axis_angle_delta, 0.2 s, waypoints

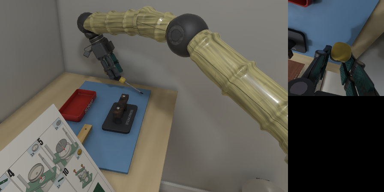R 878 -558 905, -47 -15 -87, 32 -95 -1, 32. Base. Camera 346 209 1360, 38 -76 -53, -88 -48 7

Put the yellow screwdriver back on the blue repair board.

position: 1.2 0.4 -3.0; rotation: 0.90 0.20 -0.38 0.1; gripper: 2.5
